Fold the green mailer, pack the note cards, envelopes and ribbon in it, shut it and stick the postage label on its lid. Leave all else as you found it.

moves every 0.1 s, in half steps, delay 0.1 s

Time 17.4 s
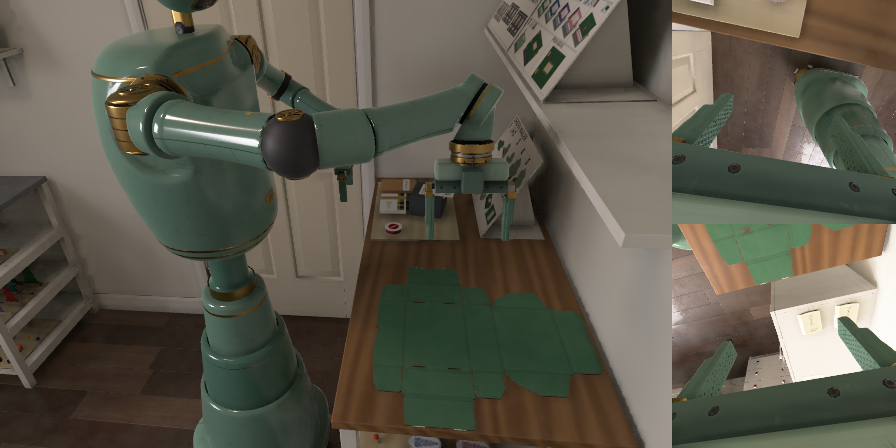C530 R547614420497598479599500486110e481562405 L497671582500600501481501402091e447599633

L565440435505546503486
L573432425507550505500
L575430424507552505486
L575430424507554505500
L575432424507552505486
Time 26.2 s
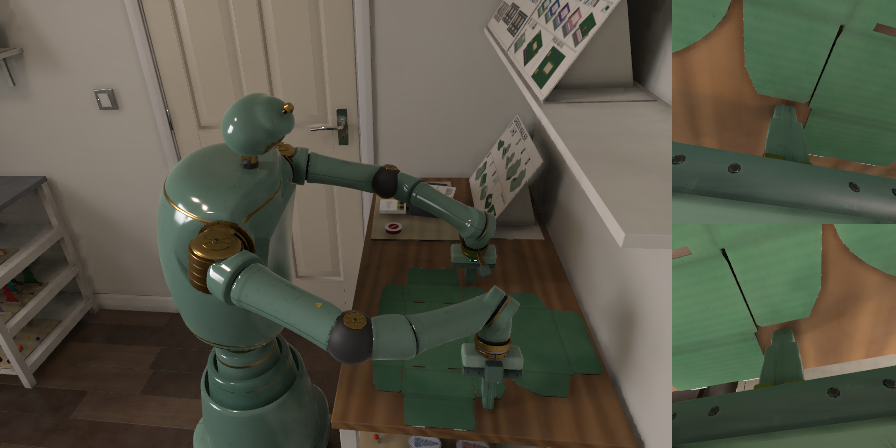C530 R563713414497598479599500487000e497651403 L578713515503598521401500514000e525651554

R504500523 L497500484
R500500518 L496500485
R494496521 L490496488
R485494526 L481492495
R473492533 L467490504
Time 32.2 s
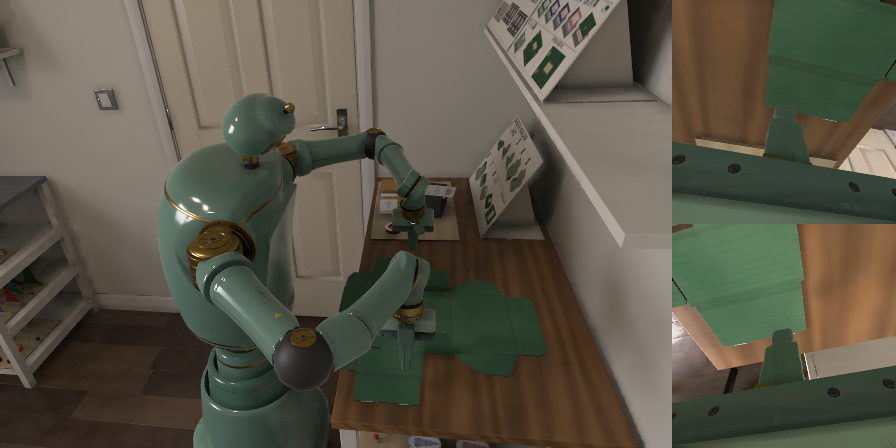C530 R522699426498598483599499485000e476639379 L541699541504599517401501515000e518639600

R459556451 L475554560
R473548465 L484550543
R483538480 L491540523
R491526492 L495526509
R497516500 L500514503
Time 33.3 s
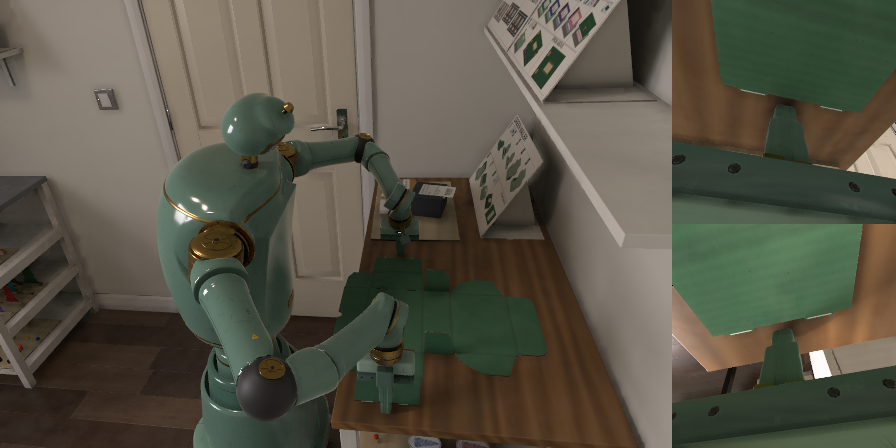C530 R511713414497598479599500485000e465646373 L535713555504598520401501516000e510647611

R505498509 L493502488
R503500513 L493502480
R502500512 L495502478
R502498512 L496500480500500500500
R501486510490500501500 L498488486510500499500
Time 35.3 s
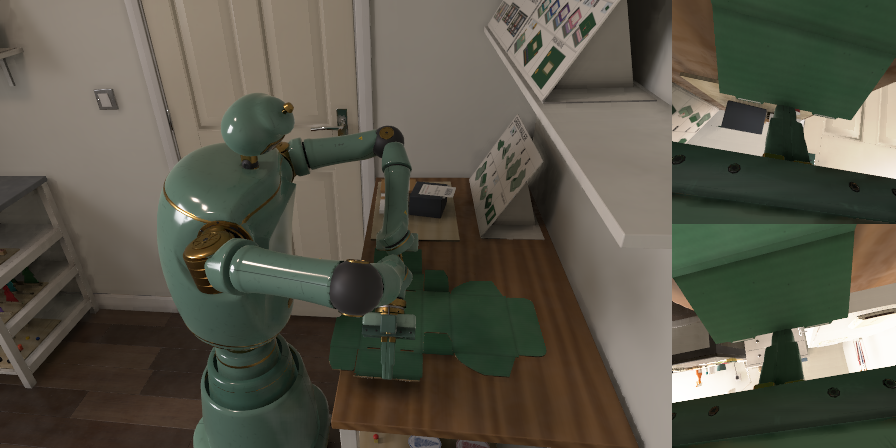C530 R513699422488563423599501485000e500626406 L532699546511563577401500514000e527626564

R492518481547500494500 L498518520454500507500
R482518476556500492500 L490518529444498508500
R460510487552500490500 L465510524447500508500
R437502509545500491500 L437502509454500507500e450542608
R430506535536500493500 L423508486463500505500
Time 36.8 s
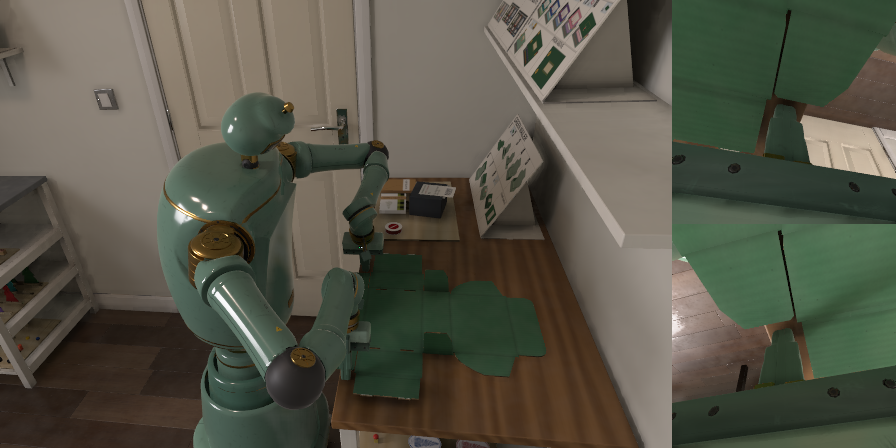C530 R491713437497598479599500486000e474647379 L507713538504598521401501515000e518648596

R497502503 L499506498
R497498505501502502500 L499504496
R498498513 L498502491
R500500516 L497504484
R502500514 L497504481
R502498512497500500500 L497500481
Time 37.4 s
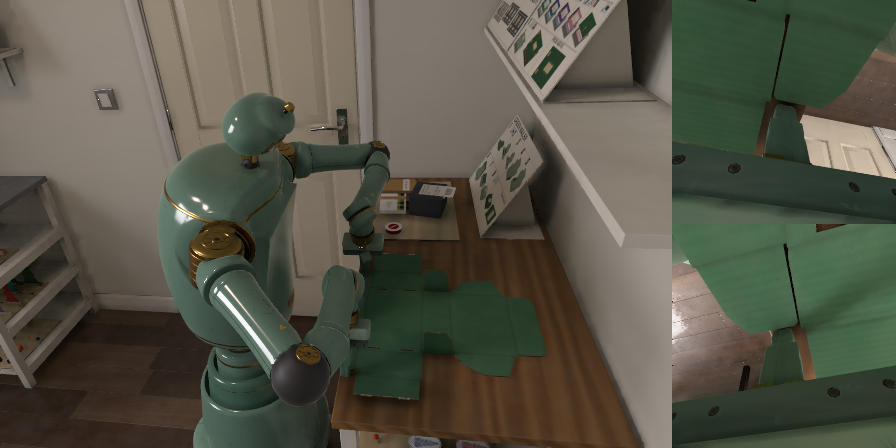C530 R491713439496598480599500485000e476648381 L507713537504598521401501515000e519648595

R502486509488500502500 L498488486510500499500
R502470512480500504500 L497474487520500496500
R503462516468500506500 L499464483532500494500
R503466519463500505500 L497464481539500493500
R503478516476500502500 L499478483525502495500e514466423
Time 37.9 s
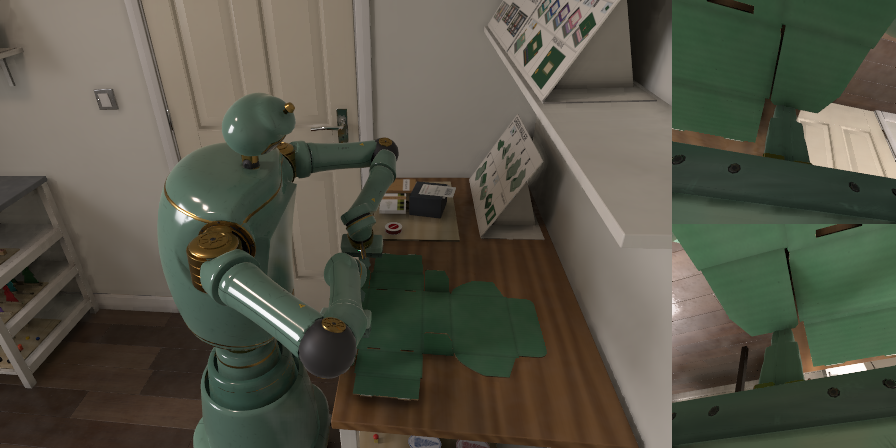C530 R491708440493592462599501484000e490640391 L507709535506592538401500515000e525639580

Le503496482
L498498501
hold
hold
R500500500
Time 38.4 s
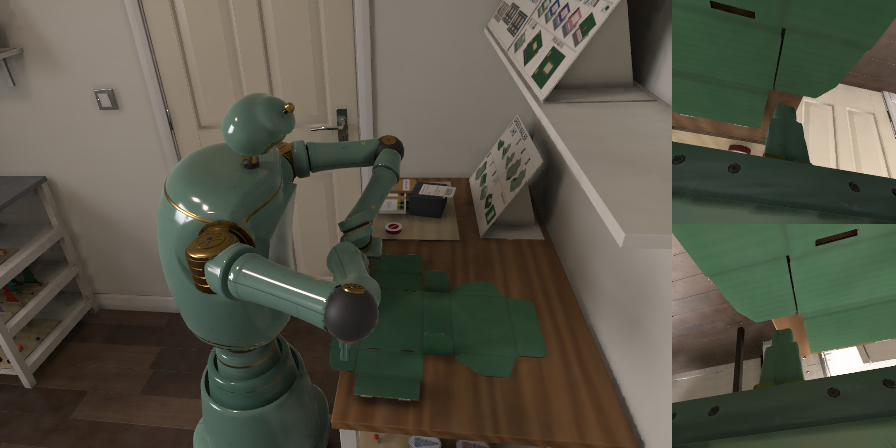C530 R491705442492587452599500484000e497634400 L506706533508587548401501516000e527635570

R499498496504498499500 L501500504493500501500
R497496490516500497500 L502498512481500503500
R496500483529500497500 L503502519470500505500
R495510475540500495500 L502512521461500507500
R495524475536500493500 L503524519467500507500
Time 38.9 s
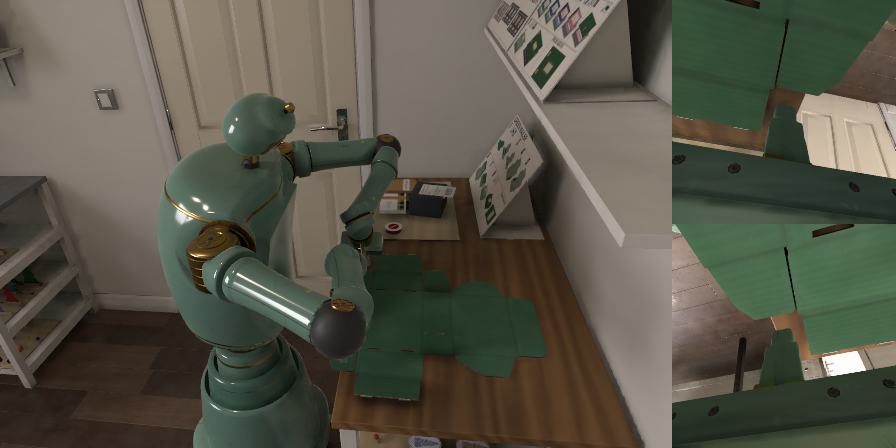C530 R491705440494593463599501485000e489637390 L507706535506593536401501516000e525638582

R497536484519500495500e434548456 L502534512483500501500
R499536496e474538488 L501534504494500500500
R500528500 L500524500
R500516500 L500514500
hold
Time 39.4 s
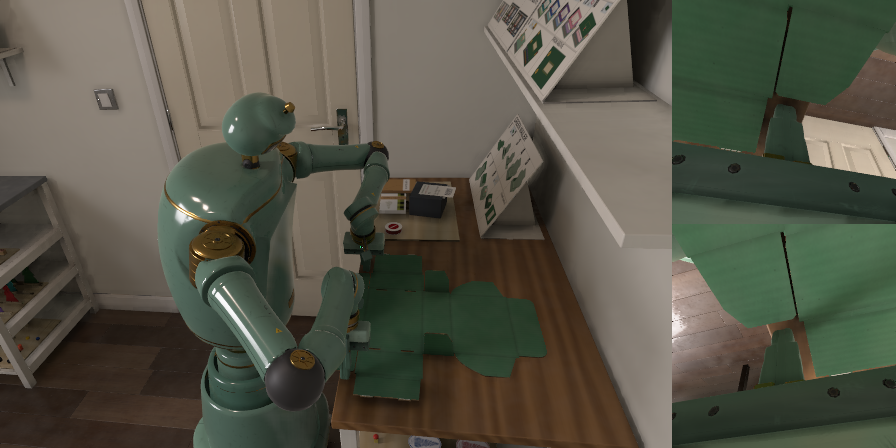C530 R490713437497598479599500485000e474648379 L508713538504598521401501516000e518649597

hold
R500502503 L499506498
R500500506 L499504496
R502498512 L497502490
R503500516 L496504483
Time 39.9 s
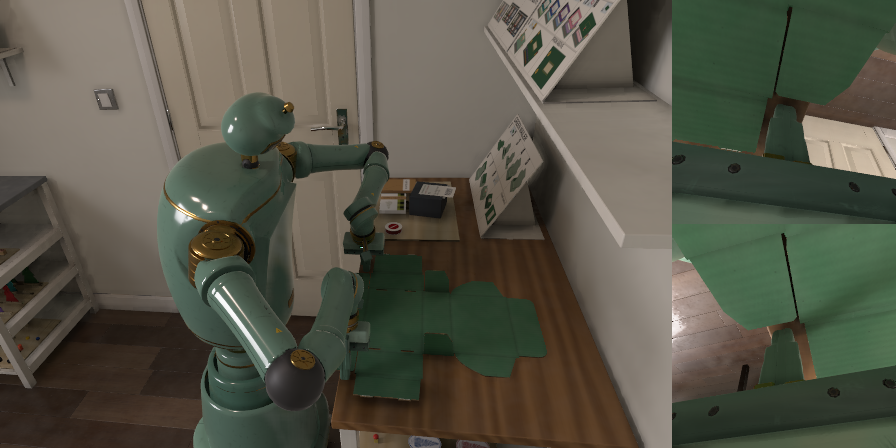C530 R490713437497598479599500485000e474648379 L508713538504598521401501516000e518649596

R502500514 L496504480
R502498512 L496500480
R502484506491500502500 L499488483510500499500
R501470510478500505500 L497474484520500496500
R501464517465500506500 L497466484532500494500
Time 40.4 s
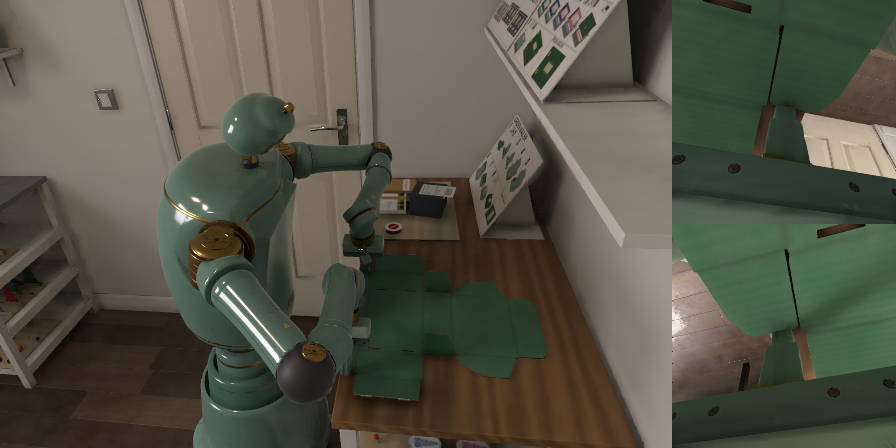C530 R491712439496597475599500485000e480647383 L507712535504597525401500516000e521647590

R503466519463500505500 L497466481539500493500e530442386
R503478516477500504500 L499476483525500495500e514464420
hold
R500498503502500499500
R498498501
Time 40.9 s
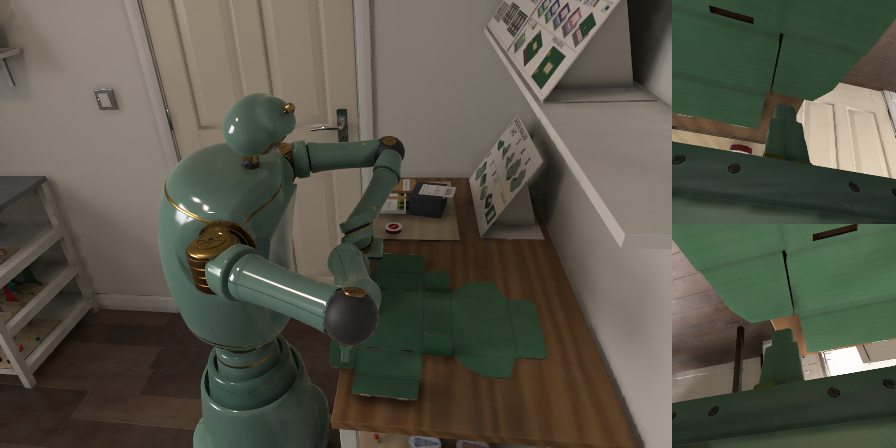C530 R491706442492587452599501484000e496635399 L507706532508587549401500516000e527635569

R499498498503500500500 L498500501497500500500
R498498494512500498500 L503500510488500502500
R495498488523500496500 L507500518477502504500
R493506482535502494500 L507508523465502506500
R492518478539504493500 L506516526460502508500
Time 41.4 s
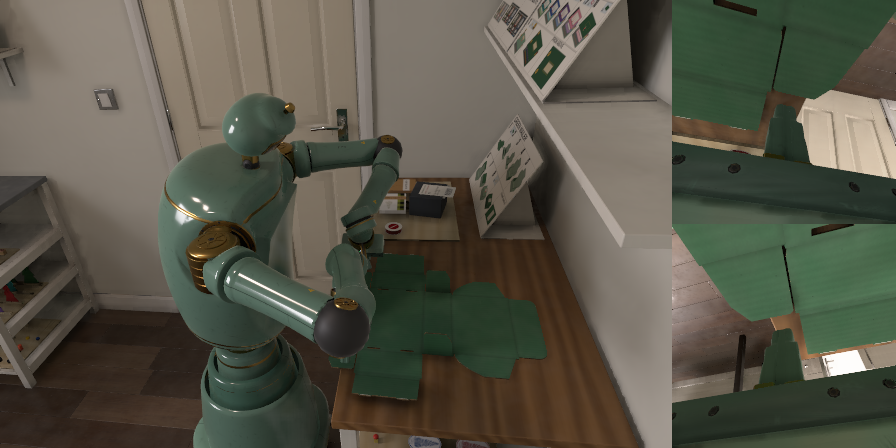C530 R491705441493592460599500484000e491637392 L508706534507592540401501516000e526638579

R494530484527502495500 L505526519473502505500
R498536494 L502536509
R499532498503500497500 L501532502497500500500
R500520500502500499500 L500520500
R498508501 L500510500
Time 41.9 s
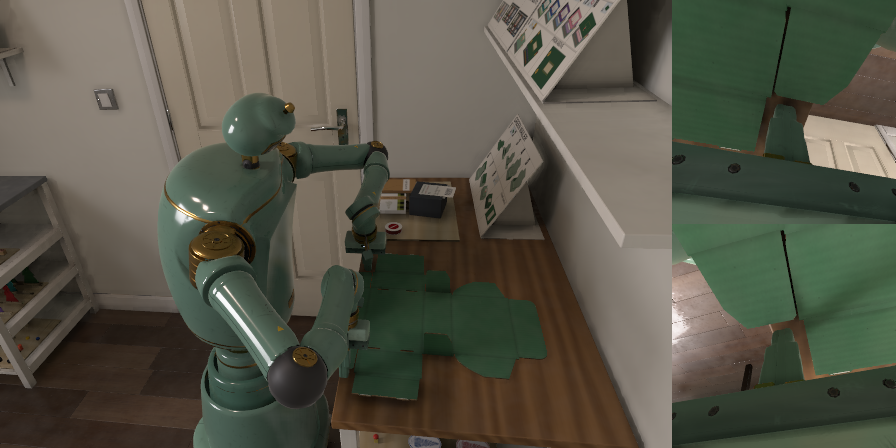C530 R490713437496598480599500483000e474648379 L509713538504598520402500518000e518649598

hold
hold
R500502503 L499506498
R500500506 L498504494
R502500512 L498502488
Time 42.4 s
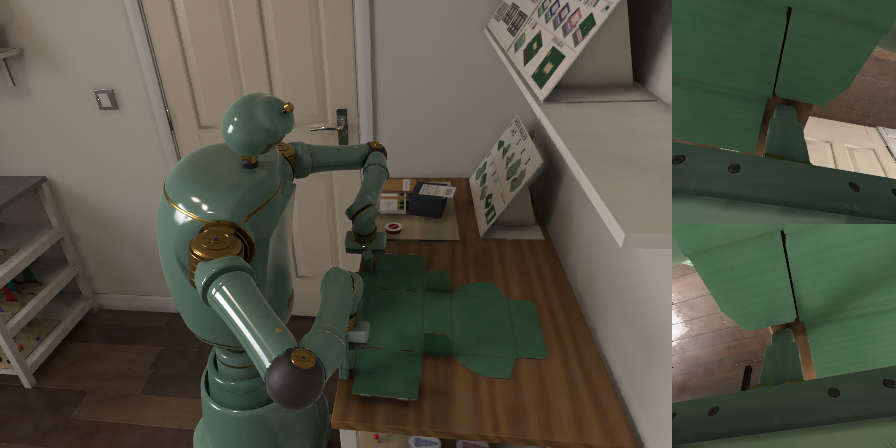C530 R490713437497598480599500483000e474648379 L509713538504598520402501518000e517649598

R503500516 L496504483
R503500516 L496504480
R503498513498500501500 L496500480500500500500
R502484509488500502500 L497488484509500498500
R500470513480500504500 L496474485520500496500e530466436
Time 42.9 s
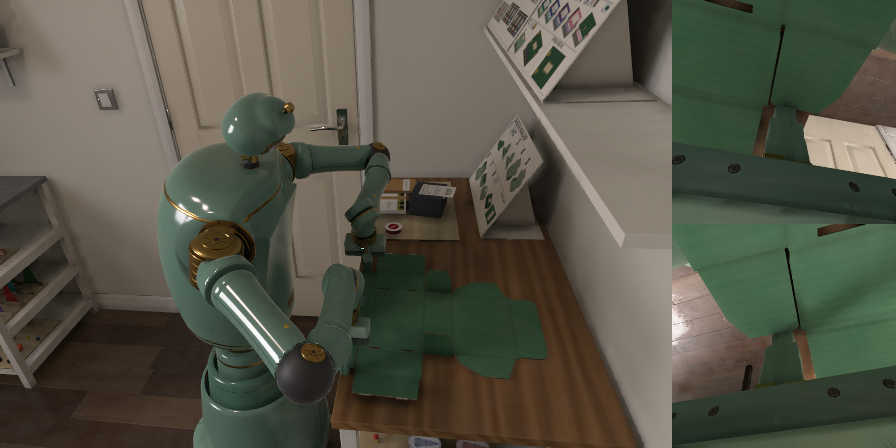C530 R490713440496598478598500483000e478648382 L509713536504597522402500518000e520649594

R501464517468500506500 L496466483532500494500
R504466517461500507500e587446594 L496466480538500492500
R506478516476500502500 L499478483525500495500
R505494512494498500500
L499498490
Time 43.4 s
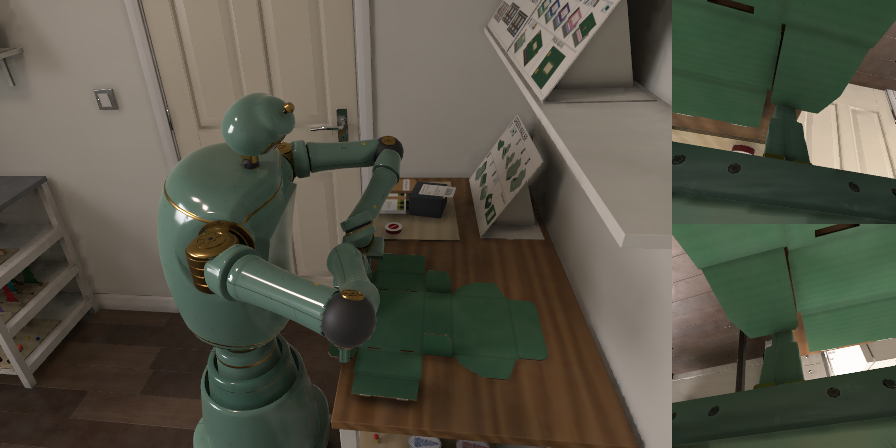C530 R491705442491587451598500482000e496636399 L508706534509586549402500517000e527635571

R502502509504500499500
R502504506509500498500 L499502493490502501500
R499514498527500495500 L503512500473502505500
R497526490549502493500 L505524509452502509500
R495532488556502489500 L503532510444500511500
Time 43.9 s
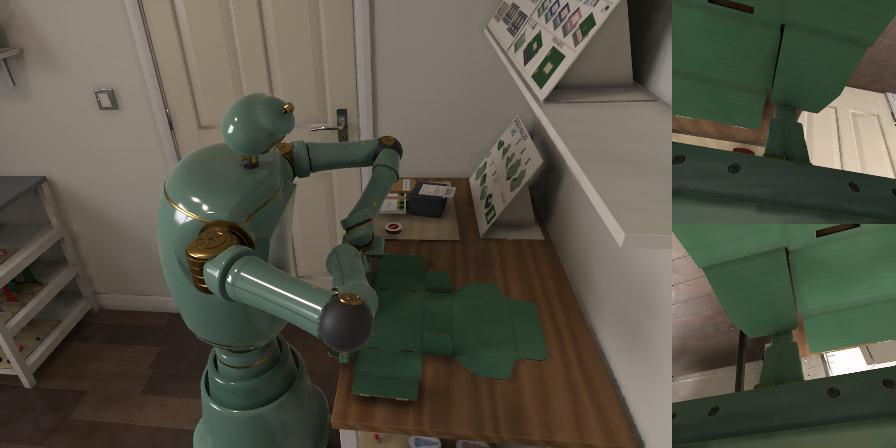C530 R490707441492590458599501483000e492639394 L508707535508590542402500518000e526638577

R497532490553502489500 L501530510447500511500
R500520500542500491500 L498520501457500508500
R502504512530500493500 L497506490470500505500
R503492513522500495500 L498494488479500502500
R502482514519500495500 L497482487481500503500
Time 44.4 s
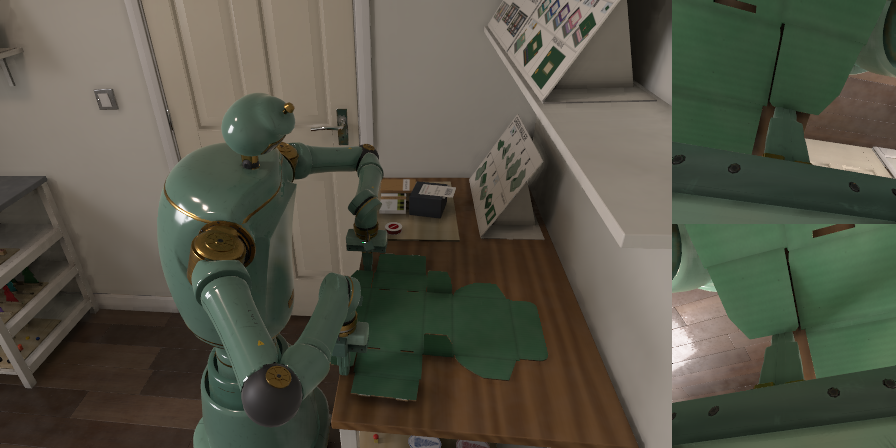C530 R490713440499600499598501482000e464651374 L509713536500600501402500519000e510655607

R501474520523500496500 L493472480477500504500
R502468527530500495500 L491466471471500506500
R505468540532500494500 L489466459468500509500
R509472548529498494500 L489472449472500508500
R509480555 L488482445
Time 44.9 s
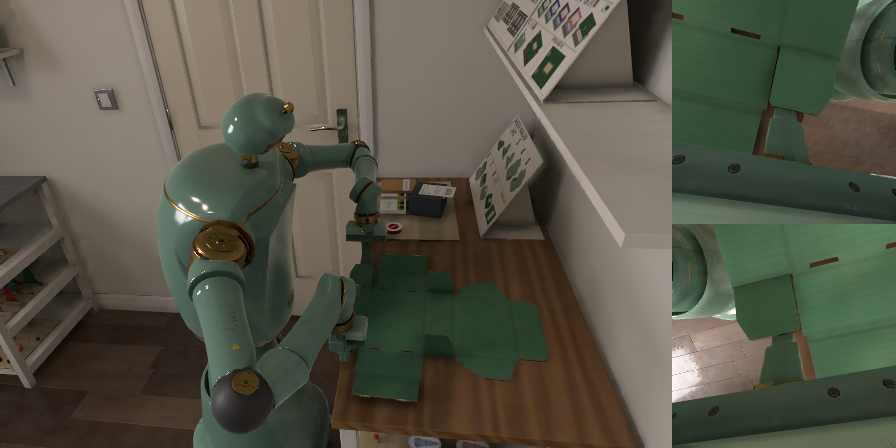C530 R491705446504598521598500482000e455648370 L508706530497598479402501518000e505654614

R510490562500500503500 L487492438500500500500e544516437
R511504566484500506500 L487504432516500497500
R512518563473500505500 L487516435527500495500
R510530552467500504500 L489534447533500493500
R508536538467500504500 L492554460532500494500
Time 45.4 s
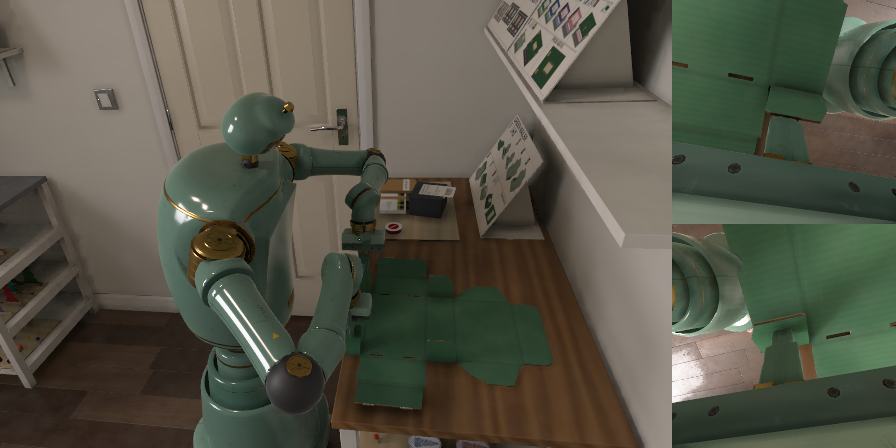C530 R494704462502599517598501483000e477652382 L505703514498599483402501518000e518654594

R499494496504500499500 L503498500500500500514
L500484500499500498505
hold
L500500503500500500500
hold
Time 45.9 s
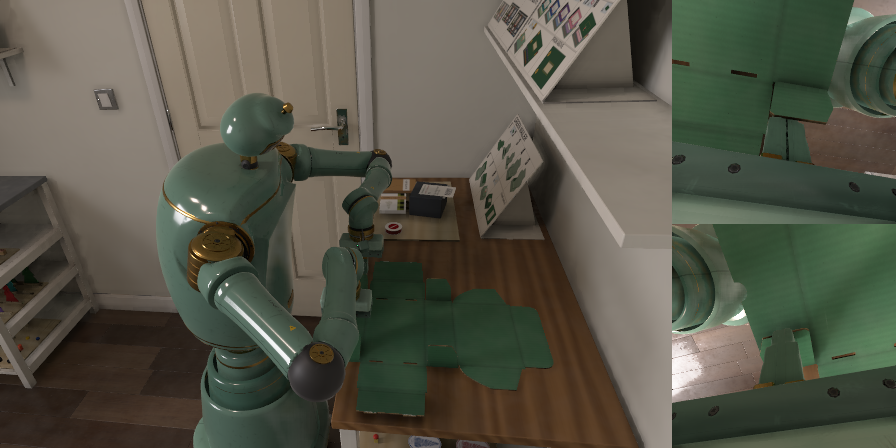C530 R494706464502599512598500482000e482652386 L504704511498599487402501518000e520653589

L500500500
hold
R500508497496498501500 L500498500497500500500
R502518496490494501500 L498498501493498501500
R502524496486494502500 L497498503484496503500
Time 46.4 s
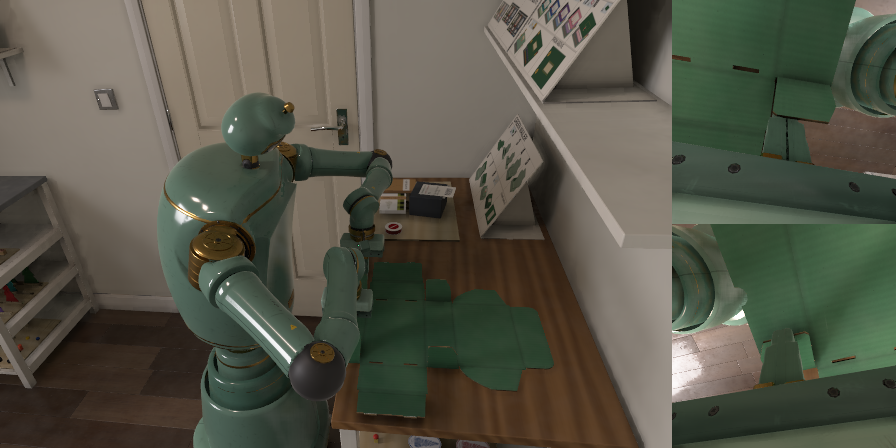C530 R495707464501599511599501483000e482652386 L505704512498599487402501518000e520653590

R500528497486494502500 L497496503478494505500
R500524497488496502500 L498496504480494504500
R500500500500500500514 L500500500500500500500
R499502498500500500505
hold
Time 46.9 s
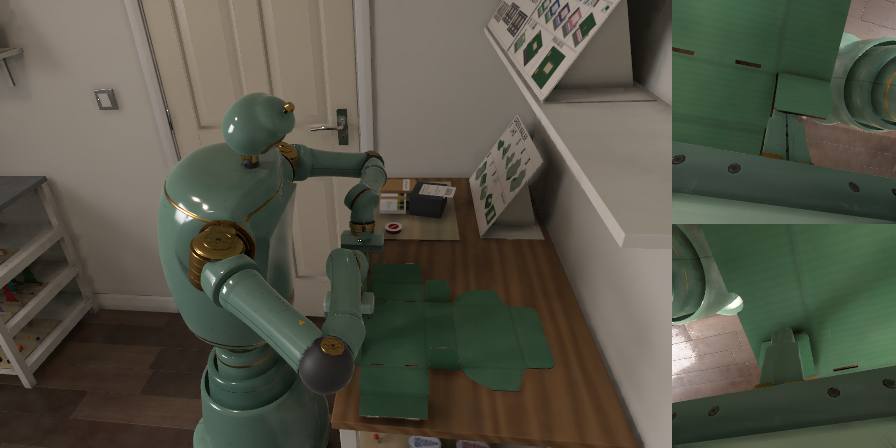C530 R495710463500600503599500486000e485653390 L504703513496597475401500515000e516657597

R498500501
hold
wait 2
R500502500
R500504500
R500508500
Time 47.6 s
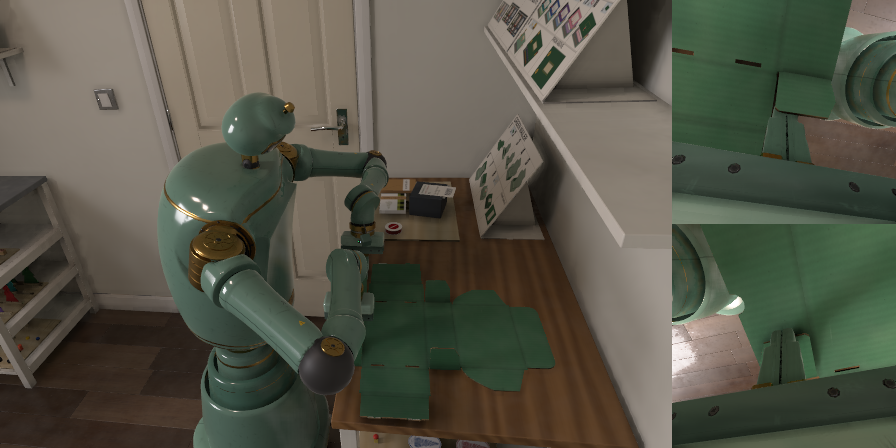C530 R495710463500600503599500486000e485653390 L505703512497597477401500515000e516656596

R500500500
hold
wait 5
R498502501
R498506501 L499498498
L496498493493494501500
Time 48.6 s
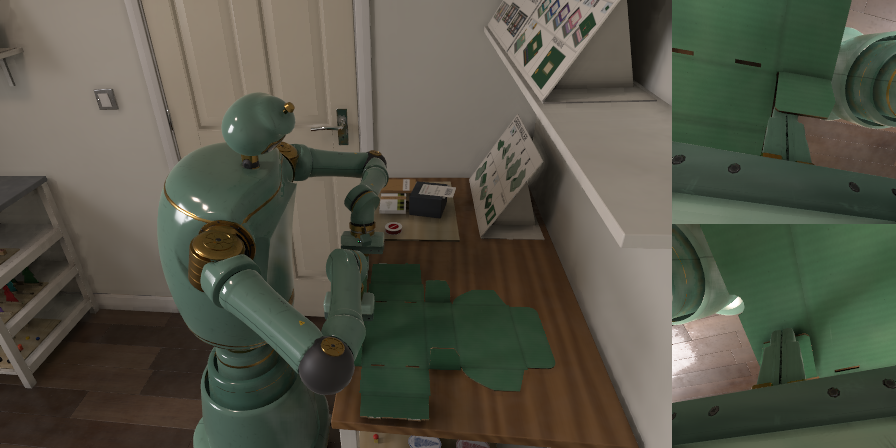C530 R495710463500600503599500486000e485653390 L505703512496597477401500515000e516656596

L493496482488490502500
L491496468
L493498451504498499500
L494506443519498497500
L494516440529498497500
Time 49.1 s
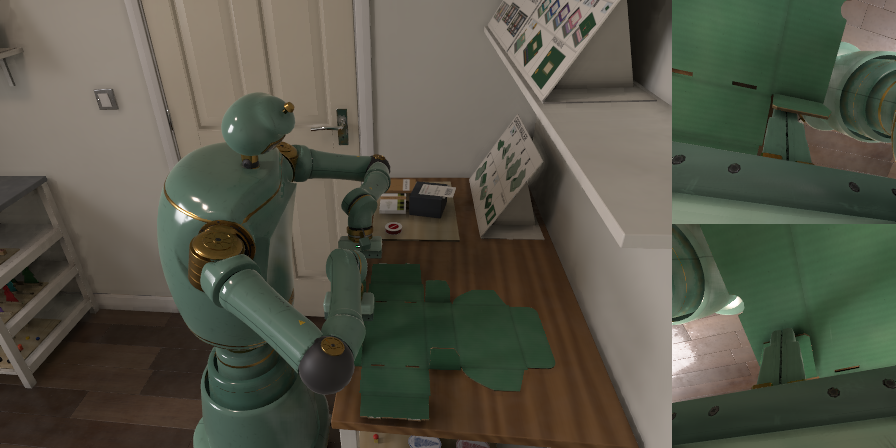C530 R495711463500600503599500486000e486653390 L503703504497597476401500511000e519657590

L494528450533500496500
L496534464530500495500
L498528479519500497500
L499518490
L499510498502500499500
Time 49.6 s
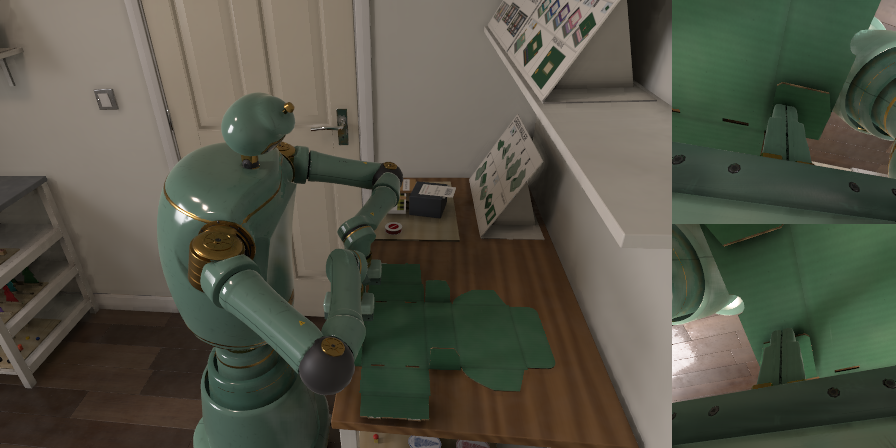C530 R495711463500600503599500486000e486653390 L502710493500600500400500510000e525652562

hold
L500500500
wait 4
L502498499
hold
hold
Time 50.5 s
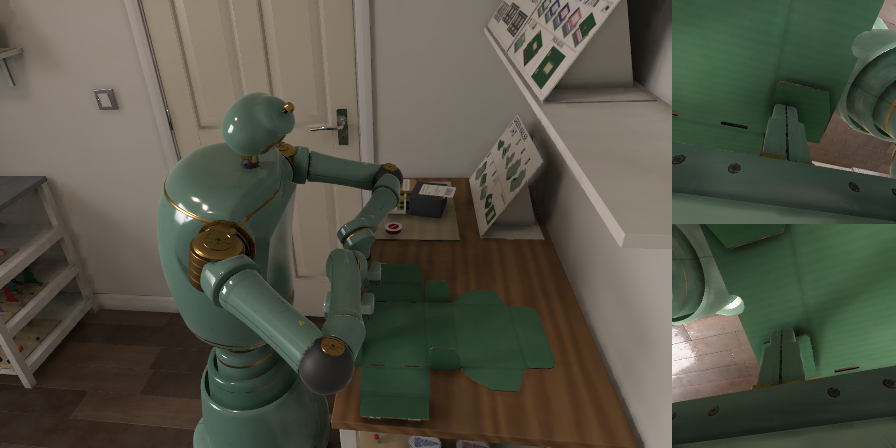C530 R495711463500600503599500486000e486653390 L502711493500600500400500510000e525652561

hold
R498500501 L499486508498500501500
R499494498 L500470521e503488526
R498486486498498501500 L501456541494500500500
R500480472497496500500 L505446559493500501507
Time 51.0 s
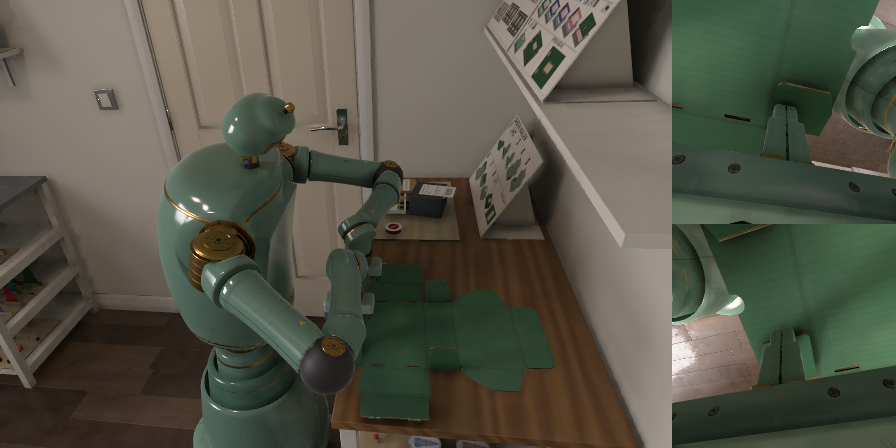C530 R495710463500600503599500486000e486652389 L502708495500600499400500510000e526651564

R500470453499496498500 L506440560498500501500
R497460434500496500500 L507444549506500500530
R495454423503496500500 L500458521507502499500
R495454423504498499509 L489476499507502499534
R506456445 L483490486
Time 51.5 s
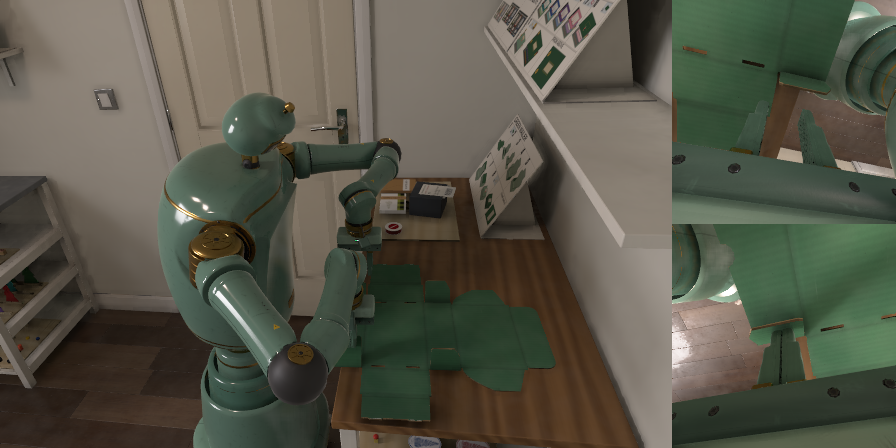C530 R495701449500600504599500490000e473644377 L503694508500600498401500510033e526639577

R525460477501500502525 L482496481503500500519
R549474524508500501500 L486498486500500500500
R567486564520500499521 L489498491
R570498583526500497500 L495498494
R565506586527500495514
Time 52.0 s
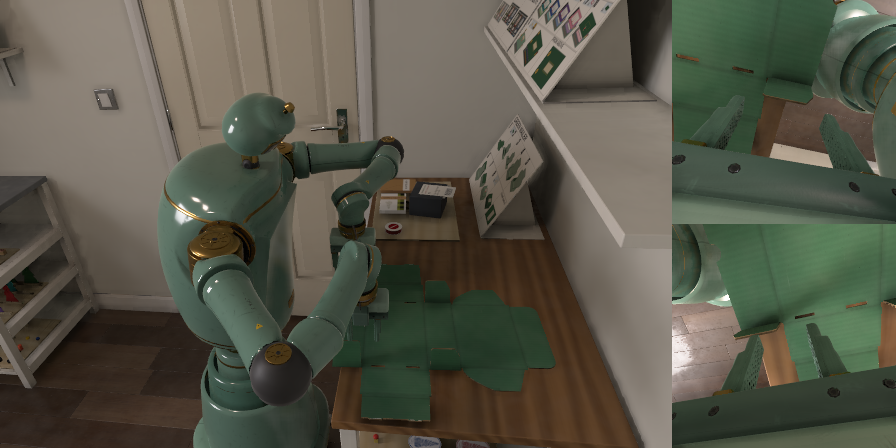C530 R504692448501599513600501490054e471641376 L499692504500600500401500511083e527636570

R551518585526500497500
R541528583523502496513
R536532580523502496500
R533534579523500496513
R533534579520500496500
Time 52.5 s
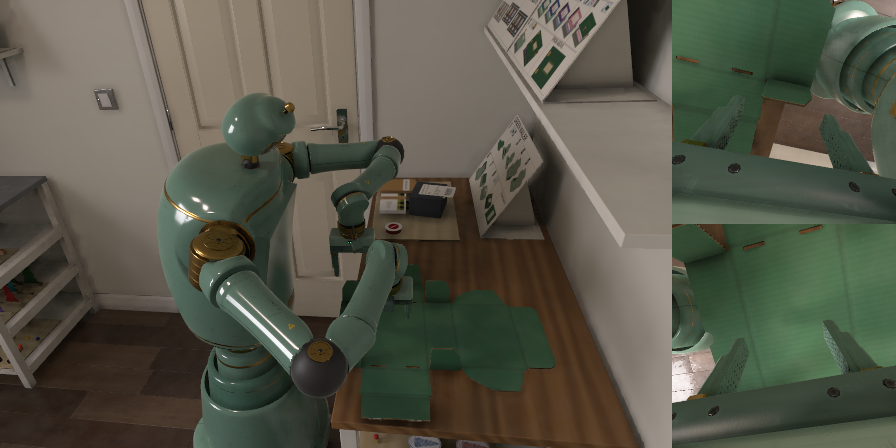C530 R518698471503594534599501490081e483652387 L499692503500600500401500511083e527636570

R532532578520500496506 L498500501
R524526563517502496500
R517520545513502497500
R509510524
hold
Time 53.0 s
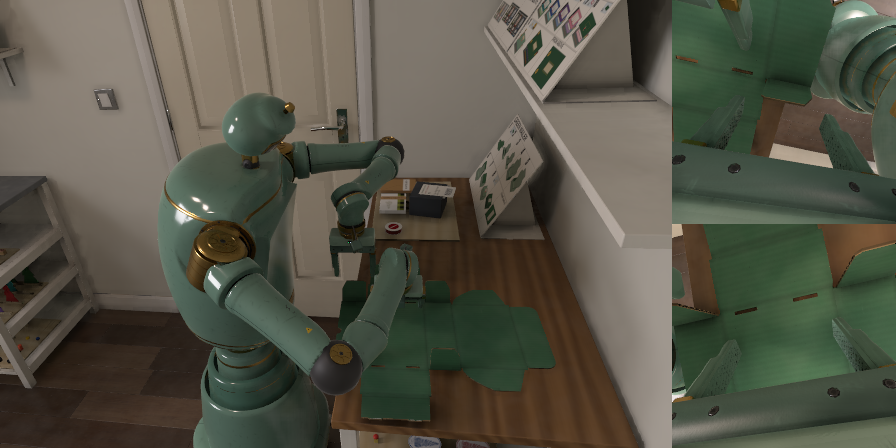C530 R526705488505587549599500490100e489663398 L499692503500600500401500511083e527636570

hold
hold
hold
R498508501 L499502496500498500500
R498516501 L499508493
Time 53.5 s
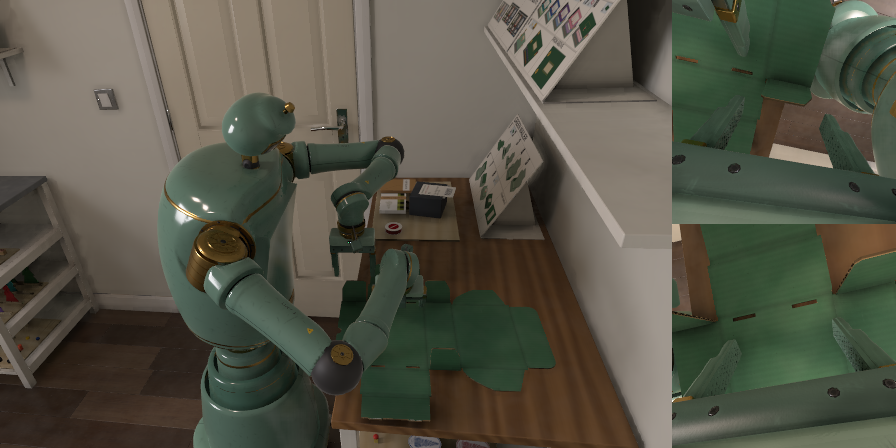C530 R526706489505587550599500490100e489663398 L499692503500600500401500510083e527636570

R500522500 L499520493
R500526500 L498532494e499536496
R500524500 L497538497
R498520501 L498538501
R498518501 L498530501
